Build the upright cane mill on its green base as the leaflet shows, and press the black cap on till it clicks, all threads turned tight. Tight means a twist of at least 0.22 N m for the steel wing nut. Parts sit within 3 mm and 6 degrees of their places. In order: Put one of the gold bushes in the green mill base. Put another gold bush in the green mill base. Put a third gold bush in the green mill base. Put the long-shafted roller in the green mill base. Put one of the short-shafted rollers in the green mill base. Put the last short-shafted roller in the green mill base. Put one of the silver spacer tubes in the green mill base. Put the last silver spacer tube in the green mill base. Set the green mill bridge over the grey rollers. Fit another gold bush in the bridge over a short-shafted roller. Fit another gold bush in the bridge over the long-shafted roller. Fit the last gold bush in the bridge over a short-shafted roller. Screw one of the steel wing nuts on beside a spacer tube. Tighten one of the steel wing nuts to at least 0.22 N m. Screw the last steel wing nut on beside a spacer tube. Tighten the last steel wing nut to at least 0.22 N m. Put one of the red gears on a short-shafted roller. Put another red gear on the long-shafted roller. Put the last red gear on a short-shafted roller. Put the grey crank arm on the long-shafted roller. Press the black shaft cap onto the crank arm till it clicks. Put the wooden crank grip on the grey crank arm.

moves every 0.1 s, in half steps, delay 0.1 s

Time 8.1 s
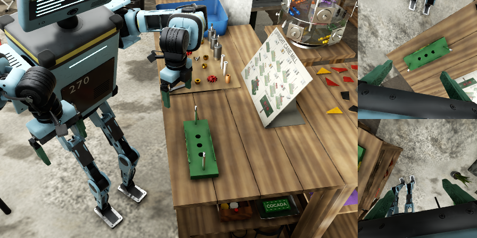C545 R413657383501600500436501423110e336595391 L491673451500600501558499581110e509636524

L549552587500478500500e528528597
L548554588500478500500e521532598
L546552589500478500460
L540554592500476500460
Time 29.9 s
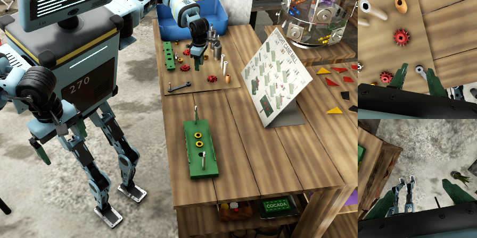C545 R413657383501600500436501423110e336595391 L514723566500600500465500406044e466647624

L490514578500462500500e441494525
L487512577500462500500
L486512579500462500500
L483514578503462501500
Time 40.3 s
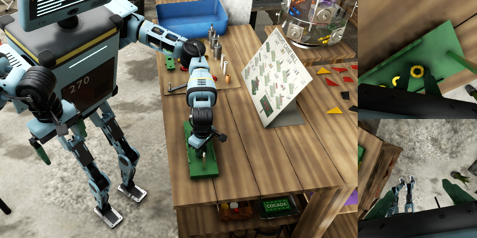C545 R413657383501600500436500423110e336595391 L509745442500600501434501425028e505673516

hold
hold
hold
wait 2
L501486502
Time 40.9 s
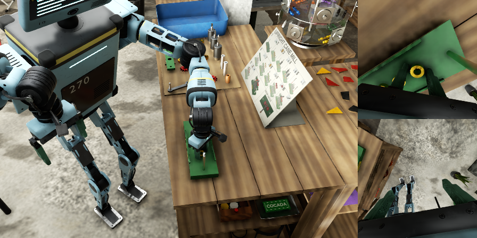C545 R413657383501600500436500423110e336595391 L509745442500600501434500425040e505673517

L502458504
L506436523500496500500
L511432557500492500500
L517436585500488500500
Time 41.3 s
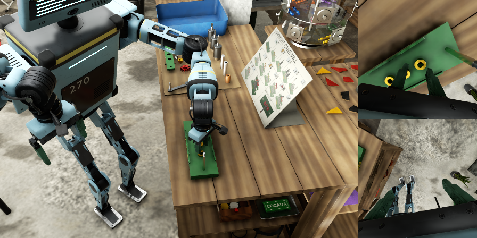C545 R412657383501600500436501423110e336595391 L510734447500600501436501423040e509668524

L520440595500488500500
L519442597500488500500
L519444597501488502500
L520446599501486502500
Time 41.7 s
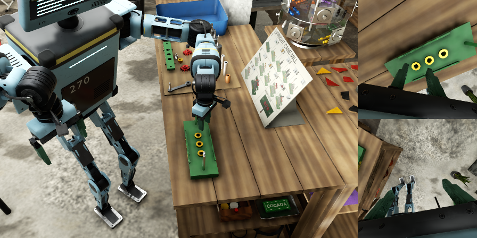C545 R413657383501600500436501423110e336595391 L514721468500600501443500418040e514662545

L520450599501486502500
L521456603501486502500e493470598
L522464604500486500500
L522476609502486499500
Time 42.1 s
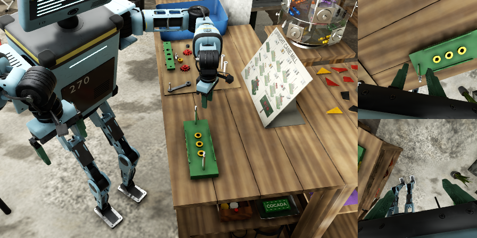C545 R413657383501600500436501423110e336595391 L519712489500600500452500412040e512656567

L520486610503486501500
L522492609501486502500
L523494611500484500500
L524494613500484500500
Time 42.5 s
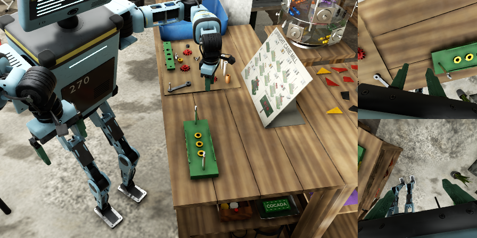C545 R413657383501600500436501423110e336595391 L524709513500600500462500407040e504654588

L523494611500486500500
L523494611501486502500
L523494611503484501500
L523494611502484499500
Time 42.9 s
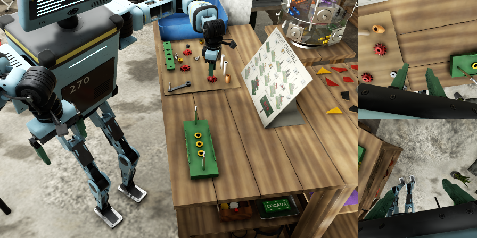C545 R413657383501600500436501423110e336595391 L528708537499600500473500404040e492652605

L522494609500486500500
L521494612500486500500
L523496611500484500500e447496542
L523494611502484499500e449500537
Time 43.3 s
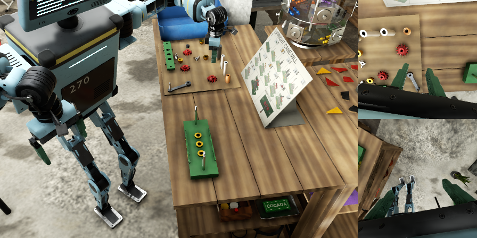C545 R413657383501600500436501423110e336595391 L533707561499600500484500401040e479649616

L522494609502486499500e454500530
L521494612502486499500
L523496611500486500500
L523494611500484500500
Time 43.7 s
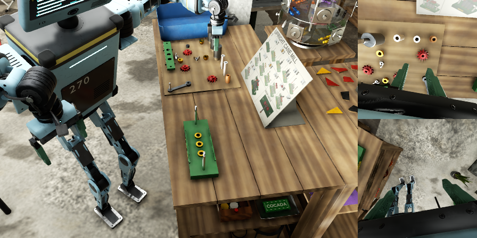C545 R413657383501600500436500423110e336595391 L538706585499600500494500400040e470649622

L522496609500484500500
L523500611502486499500e484500508
L523504611502486499500e493506503
L519508597502486499500e498506501
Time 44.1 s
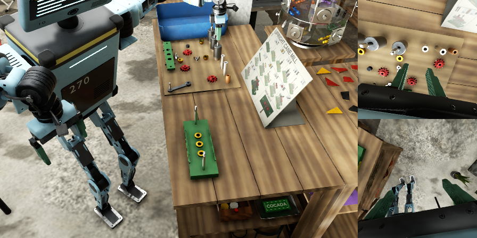C545 R413657383501600500436500423110e336595391 L543706608499600500506500400040e467649623

L516508577500490500500
L510508550500494500500
L503504521502496499500
hold
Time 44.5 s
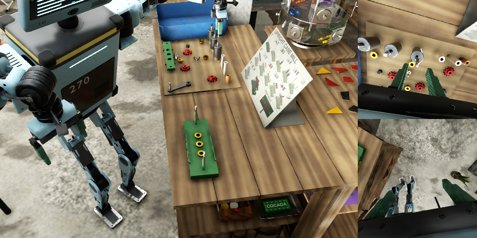C545 R413657383501600500436500423110e336595391 L545707620499600500511500401040e468649623

hold
L502500499
hold
hold
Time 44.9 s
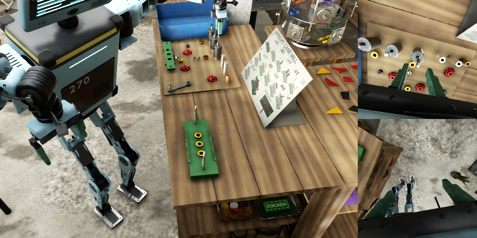C545 R413657383501600500436500423110e336595391 L545707620500600500511500401040e468649623

L499518498500504500488
L499536498500506500500
L501542497
L502538499
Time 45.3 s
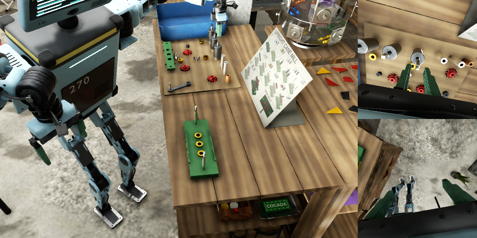C545 R413657383501600500436500423110e336595391 L545713619499600500509501400028e468649623

L500536500
L500534500
L500532500
L500528500
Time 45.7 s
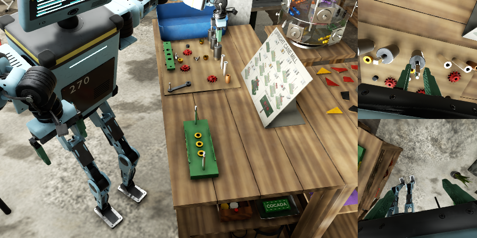C545 R413657383501600500436500423110e336595391 L545720619499600500509500400028e470649622

L500516500
hold
hold
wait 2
L500500500500500500472
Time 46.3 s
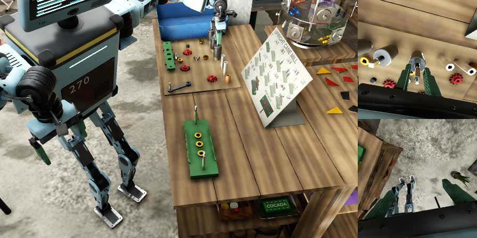C545 R413657383501600500436500423110e336595391 L545722619499600500509500400028e470650622

hold
hold
hold
hold
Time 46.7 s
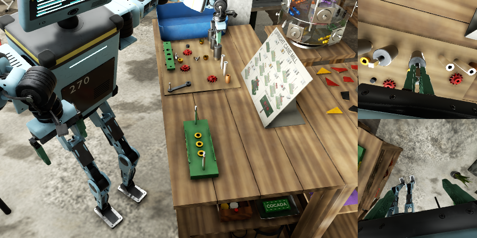C545 R413657383501600500436500423110e336595391 L545722619499600500509500400009e470650622

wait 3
L500496500
L500492500
L500488500
L500480500
L499458498e491502504
L497436495e485504507
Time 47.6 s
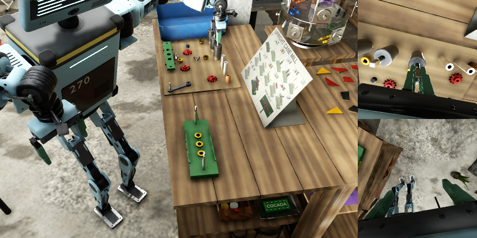C545 R413657383501600500436500423110e336595391 L545720619499600500509500400009e469650622

L495414476
L490406454
L486416432
L481430416
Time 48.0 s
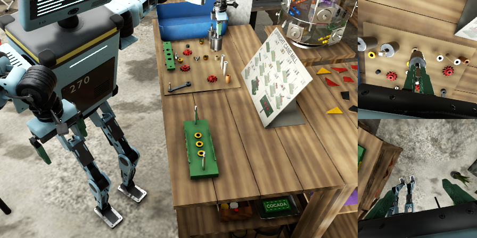C545 R413657383501600500436500423110e336595391 L544703613499600501509501400009e467648623

L479448406
L478462400e513504494
L478474396498502501500e518508492
L476480392e525502486
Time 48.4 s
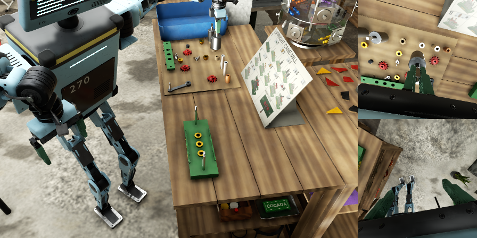C545 R413657383501600500436500423110e336594392 L539694593500600501509501400009e469648622

L476484392e526504486
L474486393
L476480392
L474486393
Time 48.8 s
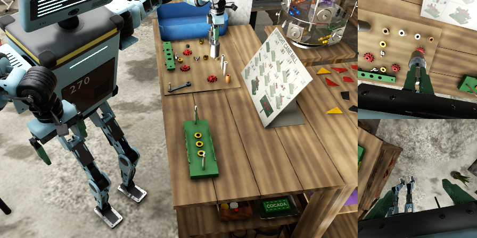C545 R413657383501600500436500423110e336595391 L534691571500600500508501400009e476649618

L477484394
L477482394
L475482395
L475482395
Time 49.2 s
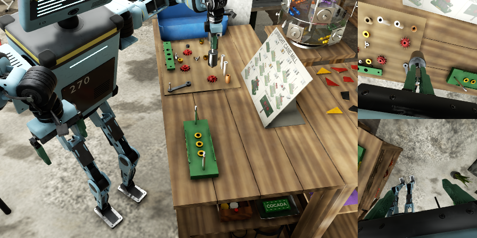C545 R413657383501600500436500423110e336595391 L529689548499600501508501400009e488649609

L476484396500502500500
L478482396
L477482394e557500423
L475482395e551496424
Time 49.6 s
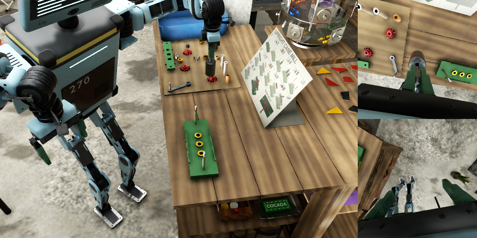C545 R413657383501600500436500423110e336595391 L524686526499600501507501400009e501650594

L476482396e547492412
L476482396e542494410
L476484396e536492406
L475488395498502501500e530492404
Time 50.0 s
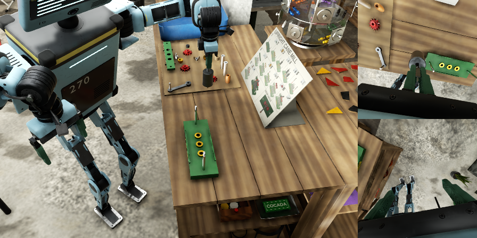C545 R413657383501600500436500423110e336595391 L519684503500600501507501400009e510649574

L475488395
L474496397e517486404
L476522405500500500500e510488416
L481548416e505504425
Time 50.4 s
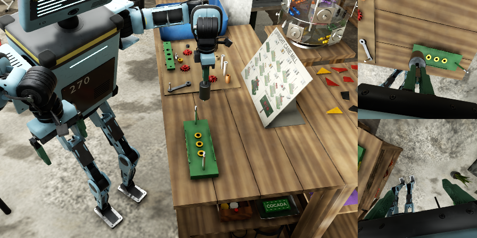C545 R413657383501600500436500423110e336595391 L514684481499600500507500400009e514647554

L484564423e502520433
L485574430e498530435
L484574432e495532436
L485572434e493532437
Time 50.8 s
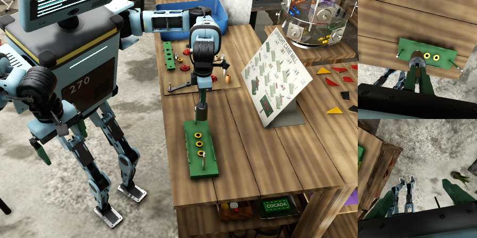C545 R413657383501600500436500423110e336594392 L511699465500600500507501400009e514653540

L486562447e493528446
L491542462e493520461
L496518482e495508480
L498504496e498502490
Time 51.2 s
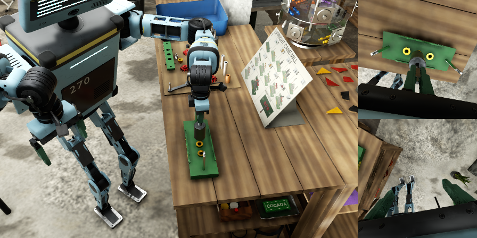C545 R413657383501600500436500423110e336595391 L508711454499600500507500400009e512658531

L501494502e500498500
Le500498500
hold
hold
L499510503502502499500
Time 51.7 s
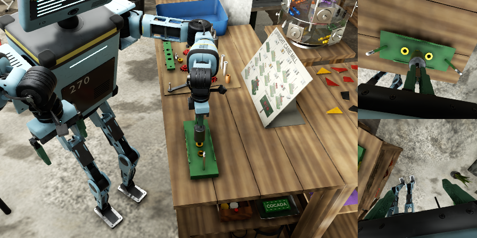C545 R413657383501600500436500423110e336595391 L508711454499600500507500400009e512658531

L499524503
L499528503
L500518500
L500514500
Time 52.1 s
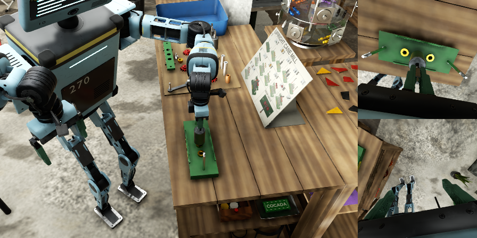C545 R413657383501600500436500423110e336595391 L508717454500600501506501400009e512661531

L498512501
L498506501
hold
hold
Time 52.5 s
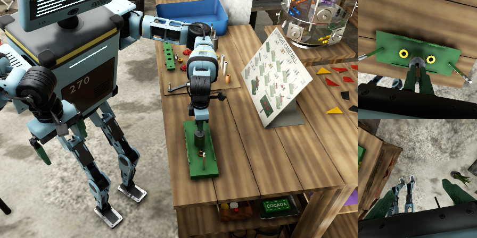C545 R413657383501600500436500423110e336595391 L508720454500600501506501400009e512662531

L498500501499500498519
hold
hold
hold
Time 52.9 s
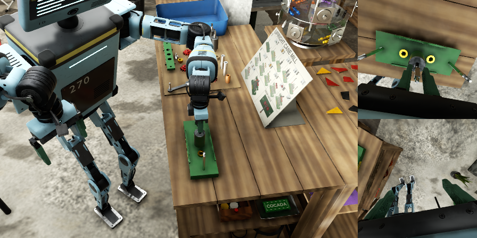C545 R412657383501600500436500423110e336595391 L508719454501600501506501400028e512662531

hold
hold
L500486500
L500458500
L502430508
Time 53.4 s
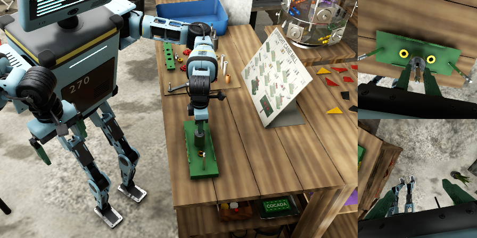C545 R413657383501600500436500423110e336595391 L508717454501600501506501400028e512660531

L504416522
L508430549
L514464582
L516494605502498499500e508492602
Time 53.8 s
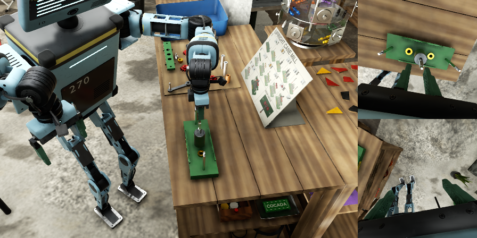C545 R412657383501600500436501423110e336595391 L509702462501600501506500400028e514654541

L517504609e500494610
L516504610
L516504610500500500500
L516506611
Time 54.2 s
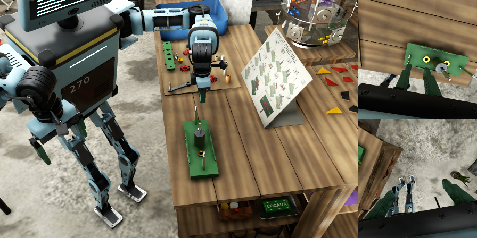C545 R413657383501600500436501423110e336595391 L513703485502600501507501400028e512654565

L518504611501500497500
L517504609
L517504609502498499500
L517506609502498499500
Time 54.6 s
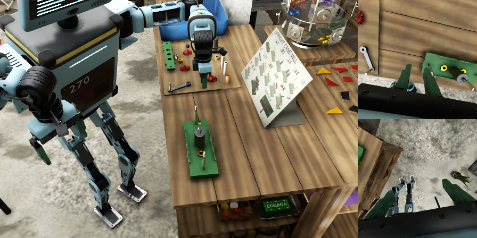C545 R413657383501600500436501423110e336595391 L517704509503600501507500400028e504653588

L516506611
L516504611501500497500
L517504609
L517504609
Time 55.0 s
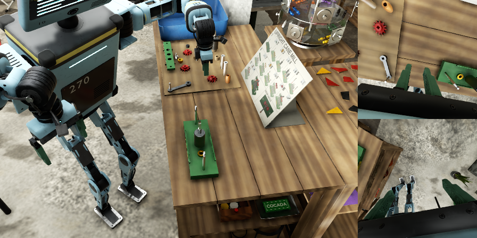C545 R413657383501600500436501423110e336595391 L520705532504600501507501400028e490651607

L517504609499498498500e427492565
L516506611
L516506611501498497500
L516504610
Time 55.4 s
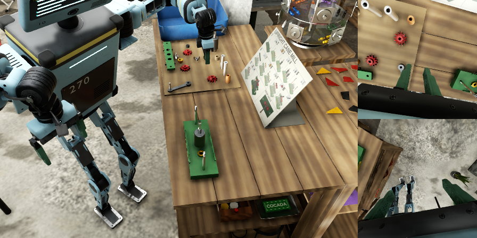C545 R413657383501600500436501423110e336595391 L524706556505600501508500400028e474649620

L517504609e436496534
L518504611e439498530
L517504609501500497500e447498523
L516504611e451496518
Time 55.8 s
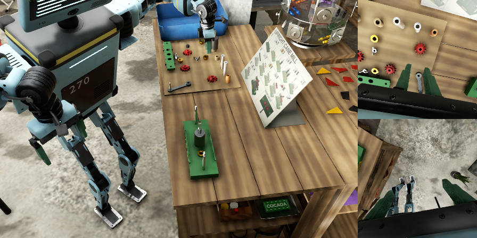C545 R413657383501600500436501423110e336595391 L528707580506600501509500400028e461648626

L516506610e460498514
L517504609501498497500e467498511
L517506609e473498508
L516506610e485502505
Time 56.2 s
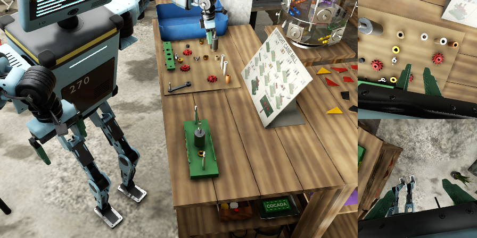C545 R413657383501600500436501423110e336595391 L531708603507600501509500400028e454648628

L517504609501500497500e488502503
L517504609e498504501
L516506610501498497500e508504498
L517504609e514508496
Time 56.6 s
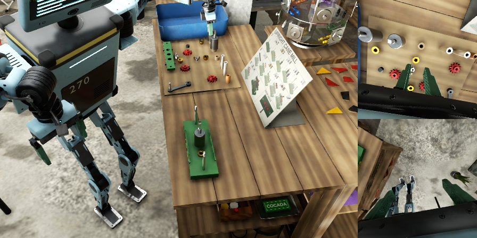C545 R413657383501600500436500423110e336595391 L535709627508600501510500400028e453648628

L517506609
L518508604
L515512599
L515512590501498497500
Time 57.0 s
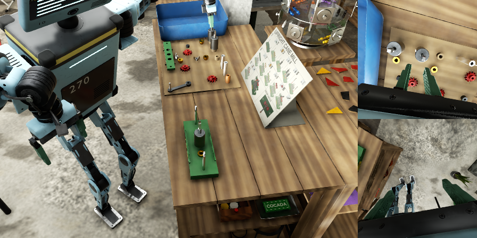C545 R413657383501600500436500423110e336595391 L538711650508600501510500401028e461650626

L515512575
L510510555
L506504526
L503500507502500499500
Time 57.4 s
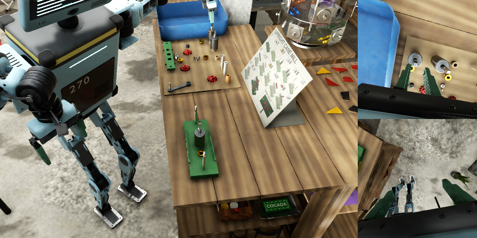C545 R413657383501600500436500423110e336595391 L540713664510600500511499401028e471652621

hold
hold
L505520496502502499500
L509540496502506499500
